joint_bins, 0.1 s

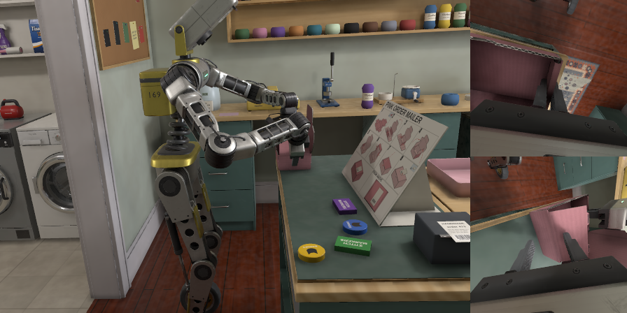R joints 36 42 -42 98 90 -74 33, 432 -111 938, -2 69 -72, -2 72 69, 57. L joints 61 27 -76 97 65 -92 68, 428 80 902, 1 -1 -100, -3 100 -1, 9. Torso joints 479. Base. Camera 323 -1507 1375, -7 95 -30, 100 6 -5

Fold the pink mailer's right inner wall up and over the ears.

138 122 117 131 111 121 143 126 128 128 128 128 128 128 128 0 128 128 128 128
